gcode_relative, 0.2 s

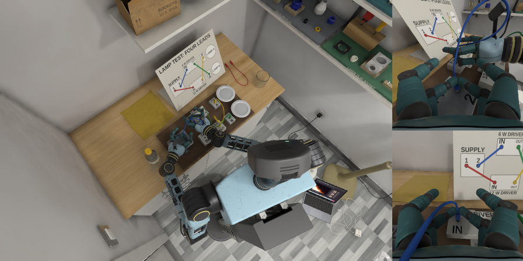R 534 75 104, 92 32 -24, 33 -94 2, 66, tips 19 -41 131, 19 41 131, -19 9 127, -19 -9 126. L 441 154 120, 71 -67 -21, -69 -73 2, 66, tips 19 41 131, 19 -41 131, -19 -6 125, -19 6 125. Base. Camera 35 256 1260, 33 -14 -94, -39 -92 0

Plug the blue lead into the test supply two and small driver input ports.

T1 G91 G1 X0.0 Y0.0 Z0.0 A0.0 B0.0 C0.0 S66.3
T2 G91 G1 X-0.3 Y0.5 Z-0.3
